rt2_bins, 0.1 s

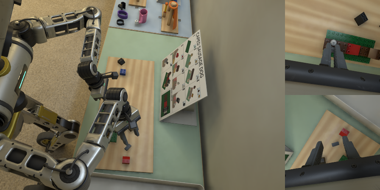R 495 -122 148, 29 -33 -90, -74 -67 0, 48. L 396 84 106, 39 -3 -92, -8 -100 0, 8. Base. Camera 445 -465 947, 10 56 -82, 99 -3 11

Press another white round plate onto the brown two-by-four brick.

0 128 128 128 128 128 128 143 130 128 128 128 128 128 255 128 128 128
